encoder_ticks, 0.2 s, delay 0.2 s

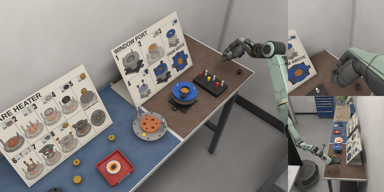R joints 25 22 91 18 -65 33, 749 -190 1004, 44 46 -77, 71 -70 0, 9, tips 20 37 148, 21 76 150, 8 54 75, -13 51 67. Torso joints 716. Camera 90 686 1899, 55 -34 -76, -53 -85 0
2332,2301,3086,2251,1311,2423,9,20,37,148,21,76,150,8,54,75,-13,51,67,716

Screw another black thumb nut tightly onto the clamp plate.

2393,2317,2902,2426,1478,2295,0,21,51,144,23,62,146,8,55,75,-13,51,67,716
